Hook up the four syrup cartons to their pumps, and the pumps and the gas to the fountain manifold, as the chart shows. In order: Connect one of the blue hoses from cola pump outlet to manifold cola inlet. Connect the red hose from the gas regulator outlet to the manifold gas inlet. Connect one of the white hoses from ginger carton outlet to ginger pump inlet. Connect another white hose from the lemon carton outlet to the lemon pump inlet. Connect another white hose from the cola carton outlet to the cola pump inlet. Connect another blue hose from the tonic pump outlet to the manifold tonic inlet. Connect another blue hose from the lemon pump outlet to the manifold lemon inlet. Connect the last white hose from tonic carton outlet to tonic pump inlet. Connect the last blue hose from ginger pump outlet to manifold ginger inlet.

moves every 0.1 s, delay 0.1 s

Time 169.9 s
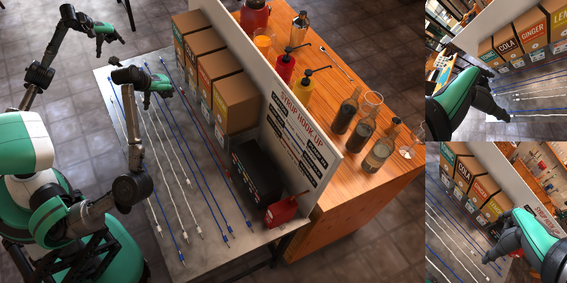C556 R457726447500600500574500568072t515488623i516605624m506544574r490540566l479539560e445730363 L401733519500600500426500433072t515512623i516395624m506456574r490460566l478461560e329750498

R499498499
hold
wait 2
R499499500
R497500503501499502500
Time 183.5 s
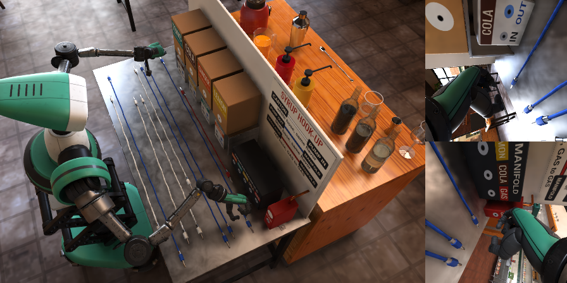C556 R533826377531569434590500543009t517529606i518564608m506543574r490540566l478539559e437804339 L425824611471571564409499460010t518471607i518436608m506457574r490460566l479461560e334776556

R511511498 L506515524
R503504500 L502505507
hold
R499499499500500500500
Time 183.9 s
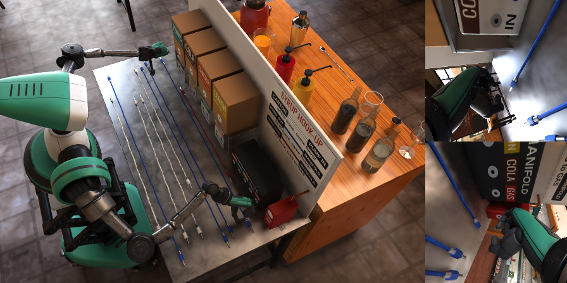C556 R539831376531568434591500542009t517529606i518564608m506543574r490540566l478539559e438806342 L427832622471568567408500460010t518471607i518436608m506457574r490460566l479461560e340778557

hold
hold
R501500500 L501500501
R501500500 L502500501
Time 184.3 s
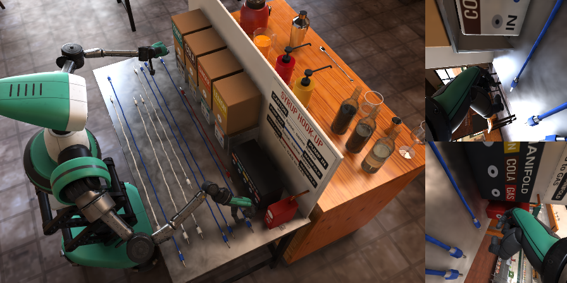C556 R538831376531568434591500542009t517529606i518564608m506543574r490540566l478539559e438806342 L427831622471568567408500460010t518471607i518436608m506457574r490460566l479461560e340778557

hold
hold
hold
R504513502498500504500 L503513503498499504500
R508525503496501509500 L506525506496499508500
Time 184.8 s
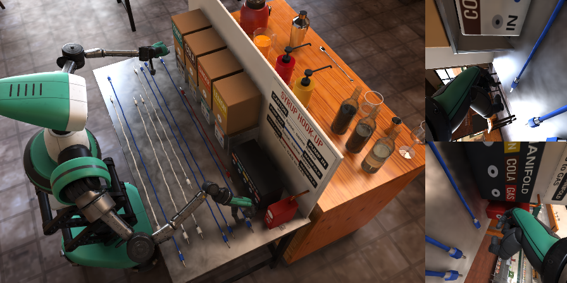C556 R539832376531568434591500542009t517529606i518564608m506543574r490540566l478539559e438806342 L428832622471568567408500460010t518471607i518436608m506457574r490460566l479461560e341778557

R509528504496501509500 L507528506496499509500
R507524503497501506500 L505524505498499507500
R503518501498500503500 L502518502499500504500
R500514500 L500513500
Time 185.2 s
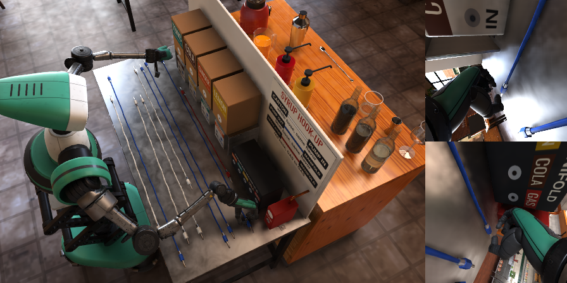C556 R542843377522568430591513540009t517529606i518564608m506543574r490540566l478539559e442809350 L430843625462568563410487459010t518471607i518436608m506457574r490460566l479461560e350782556

R499512500 L499511500
R500511500500500500500 L500511499
R500507500 L500508499
Li500499501
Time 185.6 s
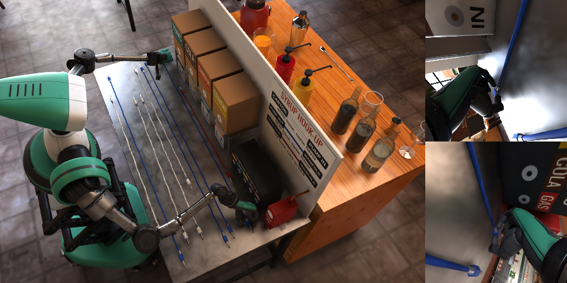C556 R542847377522567429591513540009t517529606i518564607m506543574r490540566l478539559e442811352 L430847625462567563410487459010t518471607i518436607m506457574r490460566l479461560e352784555

Ri500501501 L500508500499500501500
hold
hold
Rt500503500i500499501 Lt500497500i500501502
Rt500505500i500496501 Lt500494499i500503501
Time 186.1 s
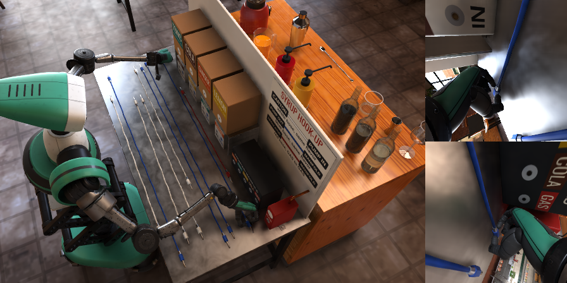C556 R542847377522567430591512540009t517529606i518564607m506543574r490540566l478539559e442811351 L430847625462568563410488459010t518471607i518436607m506457574r490460566l479461560e352784555

Li500504501
Li500504501
Rt500502500i500495501 Lt500499500i500504501
Rt500497500 Lt500499499i500503499r500500499l500500499
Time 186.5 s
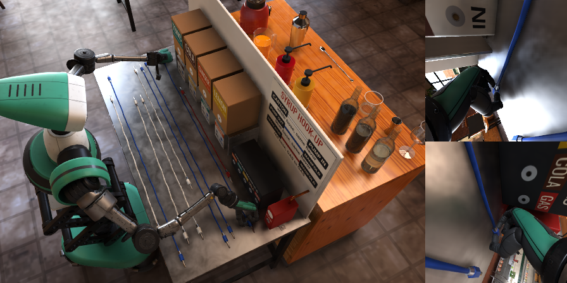C556 R542847377522567430591512540004t517534607i518562608m506543574r490540566l478539559e442811352 L431847625462568563410488459004t518466606i518438607m506457574r490460566l479461560e352784555

Rt501501498i501497498 L498508499t501491494i502511494m500500498r500500497l500500497
Rt501510494i502490494m500500498r500500498l501500498 Lt503483489i504518489m500500497l501500497
Rt502519489i504483489m500500497r500500497 Lt503481488i504519488m500500497r500500497
Rt502520488i504481489m500500497l501501497 Lt502480488i504520488m500500497r500500497l501499497
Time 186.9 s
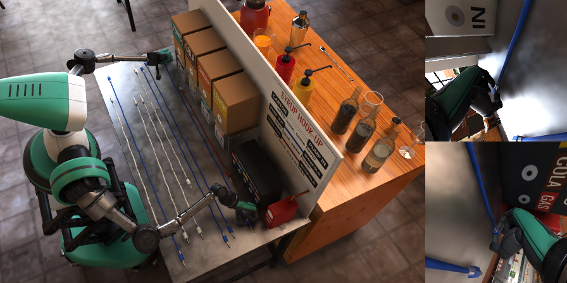C556 R542847377522567430591512540003t518534606i518561607m506543573r490540565l479539559e442811351 L431847625462568563410488459002t518465605i518440606m506457572r490460564l479461557e352784555

Rt502521487i504480488m500500497r500500497 Lt502480488i504519489m500500497
Rm500500497r500500497l501500498 Lm500500497r500500497
Rm500500497l500500498 Lm500500497r500500497l500500498
Rm500500497r500500497l500500498 Lm500500497l500500498
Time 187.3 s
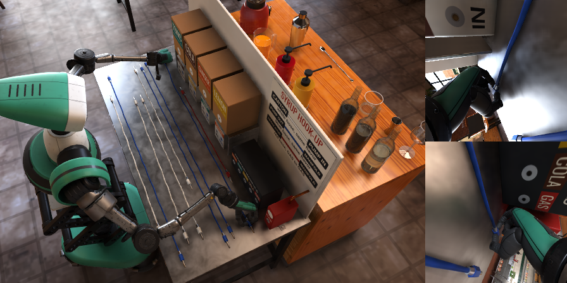C556 R542847377522567429591513540003t518534606i518561607m506543569r490540561l479540556e442811351 L431847625462568563410488459002t519465606i518440606m506457568r490460560l479460555e352784555

Lm500500497r500499497l500500498
R499505501m500500497r500501497l500501498 L498506499
R499497502 L499498498m500499498l500499498
R498486503 L499487497
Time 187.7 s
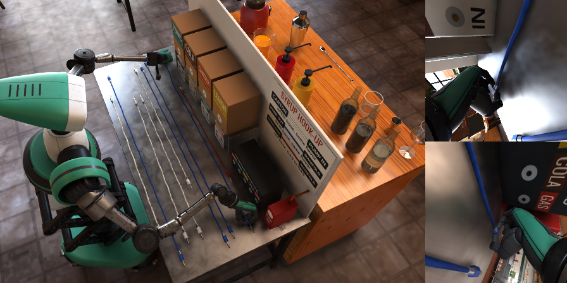C556 R542847377522567429591513540003t518534606i518561607m506544566r490541559l479541553e442811352 L431847624462568563410487459002t519465606i518440607m506457565r490459557l479460552e352784555

R495475503500498500500t502521486i504480487m500501498r500501498l500501498 L498475495501502500500m500499498r500499499
R490468503500495498500t501518489i503483490m500501498 L495469490502505499500t500484489i503516490m500499498l500499499
R483464503499491496500t501513492i502487493m500501497r500501498l500501498 L490464484503508498500t500488492i503512493m500499498r500499498l500499499
R478460504499488495500t501509494i502491494m500501498e488481468 L487460480504511497500t499491494i501510495
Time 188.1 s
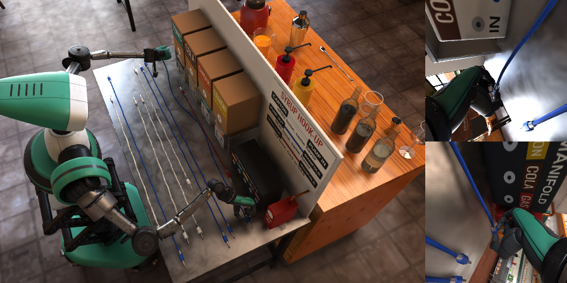C556 R539836379527567430588512545001t518535606i518559608m506544563r490542556l478542551e442809348 L429836621466567566408488464002t519465606i519440607m506455563r490458556l478458551e347781556

R477457503499486495500t501512493i502488493r499501499 L486458479505513497500t500489493i500512493r499499499
R479455501499485494500t502514491i503486491r499502500 L485457481505514497500t501487492i500514492
R481454500499485494500t502516490i503485490m500500501 L485455484505514497500t502484490i503516490m500500501
R483454499499486495500t502518489i504483488r500501500 L486454487505514497500t503482489i504517489
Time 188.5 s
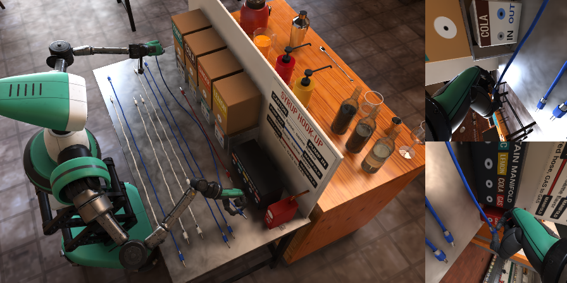C556 R531817380547562437577505563002t518535606i518559608m506545562r490543556l478542550e436799334 L424817613483562576402495482003t517465606i518440607m506455562r490457555l478458550e329774555

R487461498499488496500t502519488i504481487 L488461490505512498500t503480487i503519487
R490469498499490496500t502516491i502486493e486444478 L490469492504509498500l500500501
R492474499500491496500t499496504i499503505m500498512r500497510l501497509e486422485 L493473494503508498500t503478486i504520486
R495484500t499499503i499500504e491442493 L496483496i504520487
